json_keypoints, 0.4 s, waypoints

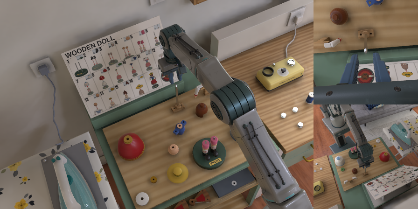R 712 -103 222, 0 0 -100, 22 98 0, 25. Camera 71 355 1201, 50 -28 -82, -60 -79 -10
{"arm": {"points": [712.6, -103.2, 342.2, 707.1, -125.0, 222.3, 716.8, -81.3, 222.2]}}

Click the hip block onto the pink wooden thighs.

{"arm": {"points": [711.5, -102.2, 235.8, 705.7, -123.9, 115.8, 715.4, -80.2, 115.8]}}
